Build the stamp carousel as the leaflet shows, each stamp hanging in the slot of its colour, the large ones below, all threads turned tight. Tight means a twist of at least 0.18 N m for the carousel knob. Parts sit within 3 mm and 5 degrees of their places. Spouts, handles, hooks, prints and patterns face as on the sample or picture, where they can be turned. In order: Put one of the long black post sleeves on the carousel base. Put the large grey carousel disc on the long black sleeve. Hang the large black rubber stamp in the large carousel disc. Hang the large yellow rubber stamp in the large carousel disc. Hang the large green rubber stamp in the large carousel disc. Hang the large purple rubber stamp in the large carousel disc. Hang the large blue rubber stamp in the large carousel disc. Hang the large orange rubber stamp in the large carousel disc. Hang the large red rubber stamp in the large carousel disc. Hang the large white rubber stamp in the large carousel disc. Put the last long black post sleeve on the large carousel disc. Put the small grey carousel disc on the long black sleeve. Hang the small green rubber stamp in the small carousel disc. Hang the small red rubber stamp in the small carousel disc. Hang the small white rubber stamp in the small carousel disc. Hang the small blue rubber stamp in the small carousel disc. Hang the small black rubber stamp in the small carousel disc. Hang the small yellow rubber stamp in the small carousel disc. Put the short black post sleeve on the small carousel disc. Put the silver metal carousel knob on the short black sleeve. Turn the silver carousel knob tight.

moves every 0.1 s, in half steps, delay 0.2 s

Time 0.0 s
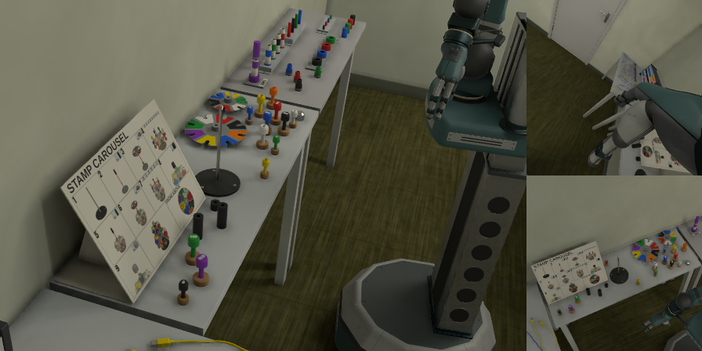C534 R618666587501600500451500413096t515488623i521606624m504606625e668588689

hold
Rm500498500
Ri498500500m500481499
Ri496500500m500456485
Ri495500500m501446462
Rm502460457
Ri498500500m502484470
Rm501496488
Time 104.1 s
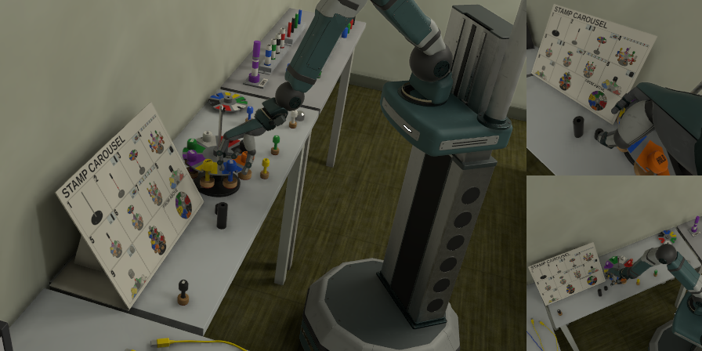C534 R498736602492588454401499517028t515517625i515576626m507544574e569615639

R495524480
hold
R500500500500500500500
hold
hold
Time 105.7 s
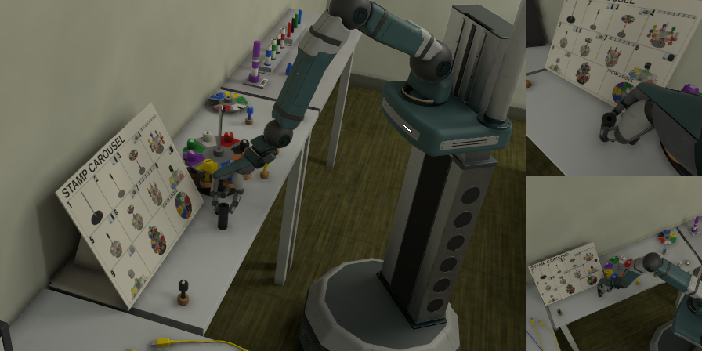C534 R495752589494587450401500513011t515527625i516562627m507544574e562629631

R499478504m500500497
R499454510t501511497m500500497
R499430527500504500500m500500497
R497414541500508500500m500500497
R495408553500510500500
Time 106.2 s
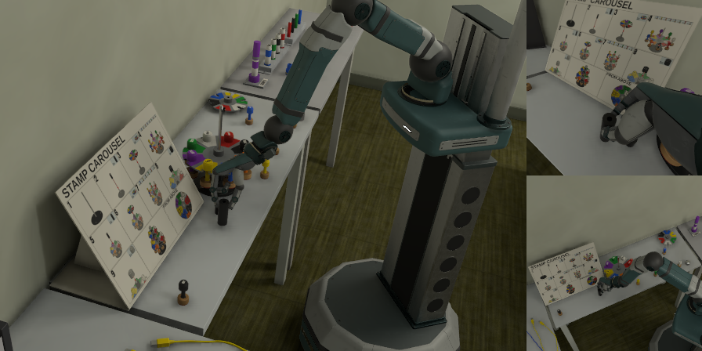C534 R495746590493587451401500513010t515528624i515562626m507544570e565622634

R495410561500510500500m500500497
R494412565500512500500
R494416565500512500500m500500497
R492416564500512500500
R492414564500512500500m500500497
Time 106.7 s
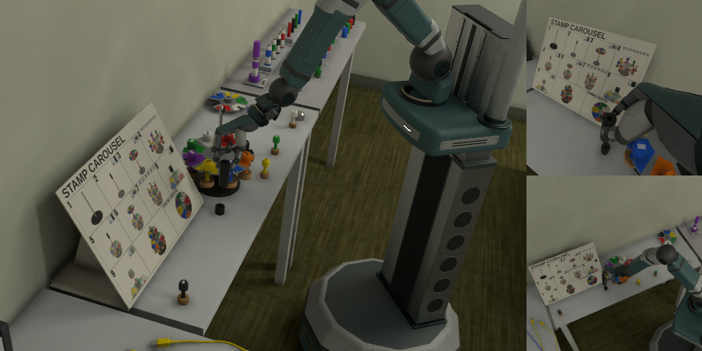C534 R493723605488586451403500523010t515528624i515562626m507544566e577606646

R494412567501512498500
R494414567501512498500
R493416569500514500500
R491418570500514500500
R491428568500514500500
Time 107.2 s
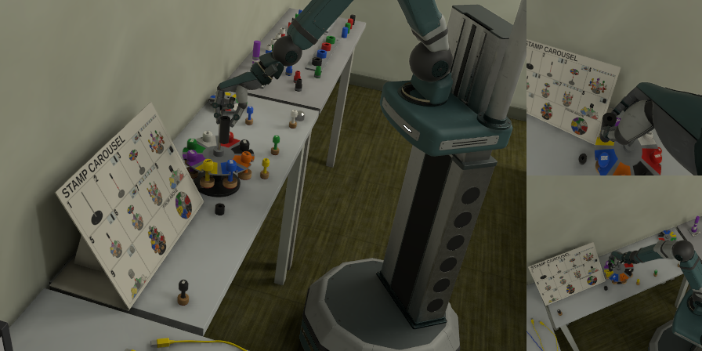C534 R492700622483587453406500534010t515528624i515562626m507544563e592595656

R488444563500512500500
R489470547500508500500
R491492531500506500500
R496502515
hold
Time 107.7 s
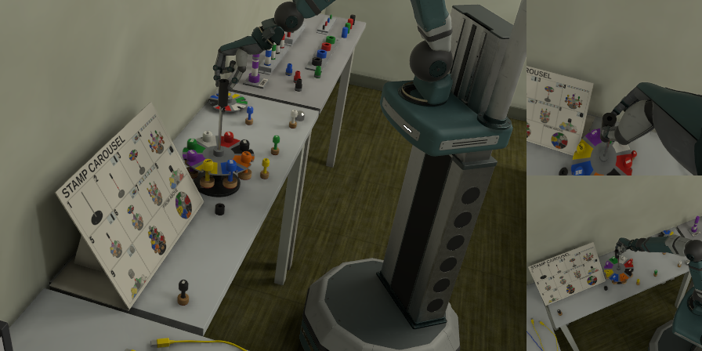C534 R489686636478586455410500544010t515528624i515562626m507544563e599591660

hold
R499502502
R501506502502500501500
R501508502
R501510502
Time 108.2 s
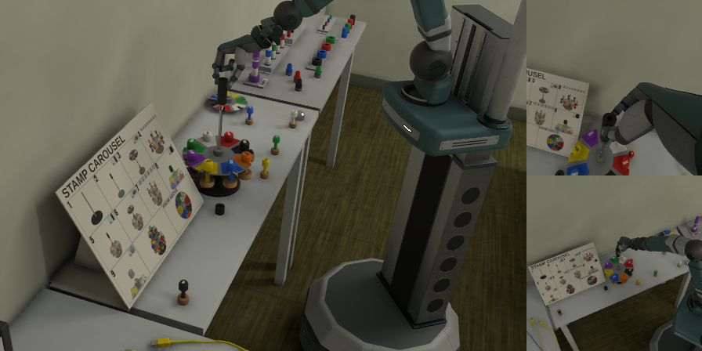C534 R489687638477586455410500544010t515528624i515562626m507544563e599592660

R499510502
R500510500
R500508500
R500506500
hold
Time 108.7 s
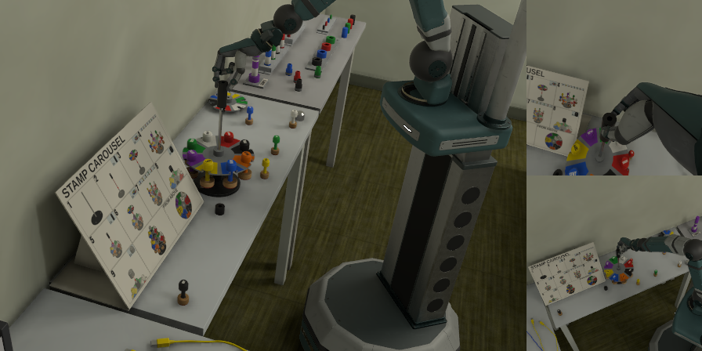C534 R489690638477587455410499544010t515528624i515562626m507544563e597592660

hold
hold
R500520500
R500542500
R500562500
R500574500
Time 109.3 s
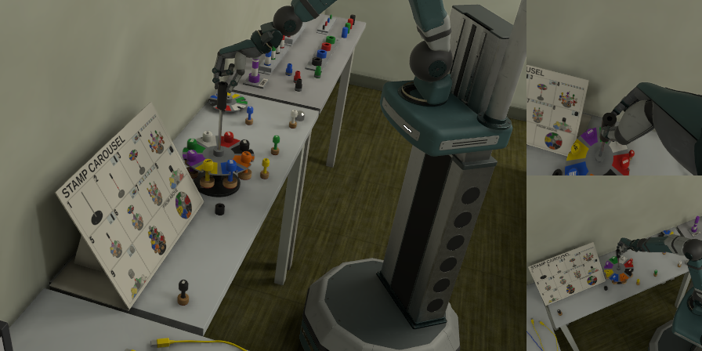C534 R489693638477587455410499544010t515528624i515562626m507544563e594593660

R500578500
R500580500
R502578501
R502574501
R500558500
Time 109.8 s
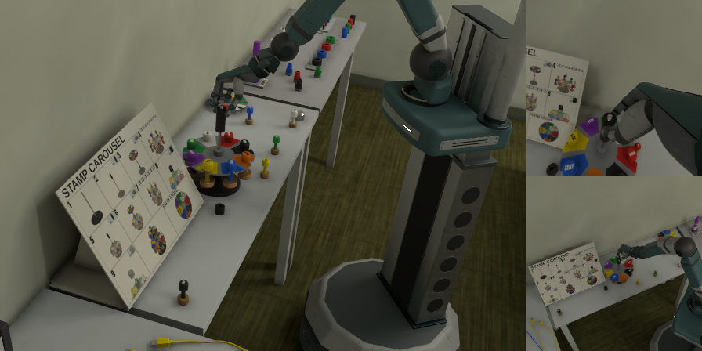C534 R489712638478587455410500544010t515528624i515562626m507544563e581601658

R499538502
R501518502
hold
R500502500500500500500
hold
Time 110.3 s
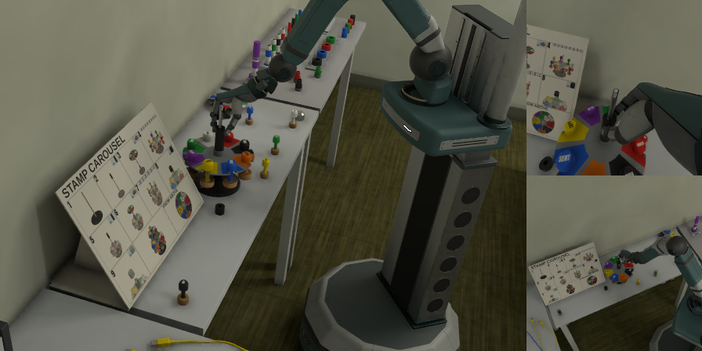C534 R489723638477587455410499544010t516528624i515562626m507544563e575605657

hold
hold
hold
hold
hold
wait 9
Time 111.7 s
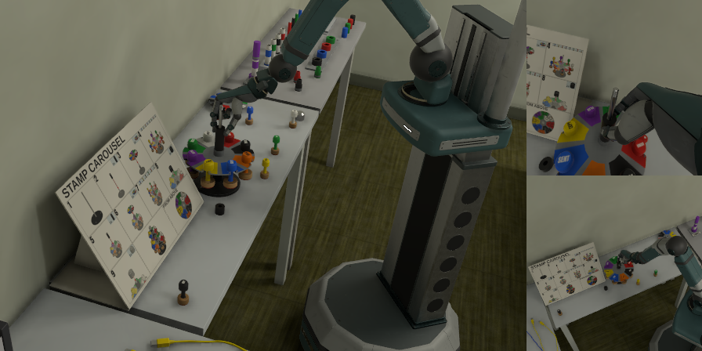C534 R489723638477587455410499544010t516528624i515562626m507544563e575605657

hold
hold
hold
hold
hold
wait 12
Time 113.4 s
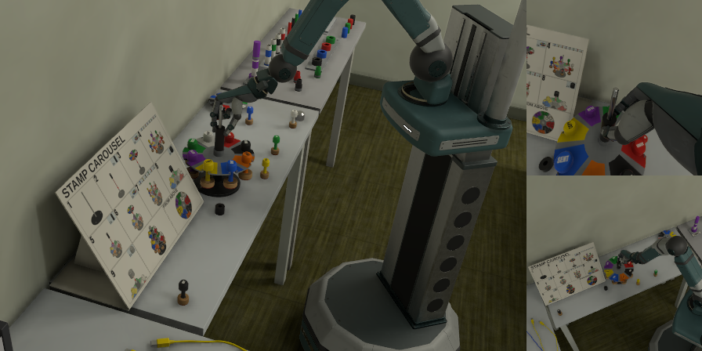C534 R489723638477587455410499544010t516528624i515562626m507544563e575605657

R500500500t501506499i501494498
R500498500t500501500i500499500
Rt500498500i500502500
R500496500t500496500i500504500
R501492502t500491500i500511500m500500502
R503488505t500487500i500515500m500500504
R505478512500502500500t500492500i500511500m499500507
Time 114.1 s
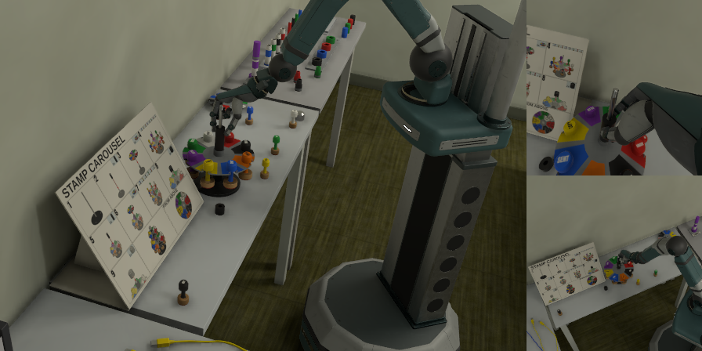C534 R489722638477587455410499544015t516525624i515566626m507544563e576605658

R509472521500504500500m499500506
R510480538500508500500m500500506
R509494557500512500500m500500504
R505516576500516500500t499500500m500500503
R503532592500518500500
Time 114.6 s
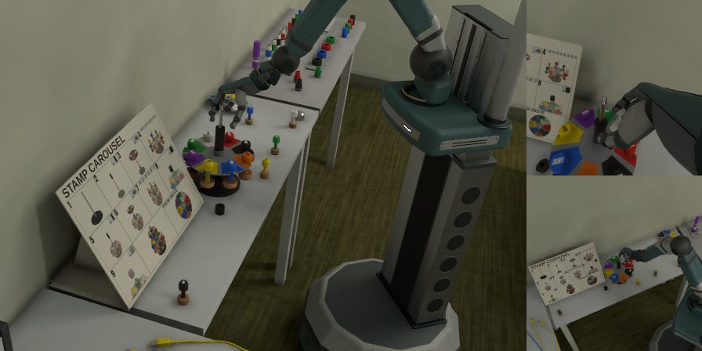C534 R491718644475587456412499548031t516515624i515579626m506544572e580601661

R505540601500520500500
R506540604500522500500
R507536606500522500500
R507534608500522500500
R509530608500522500500
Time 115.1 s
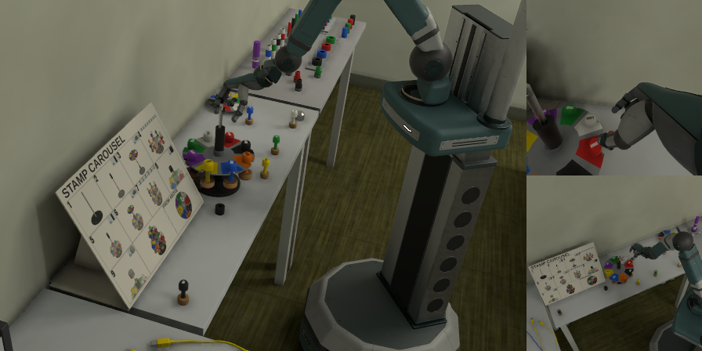C534 R492726668468586461422499563031t515515624i515579626m506544574e575606670

R509528608500522500500
R509530608500522500500
R506530610500522500500
R507528608500520500500
R508528610502520501500
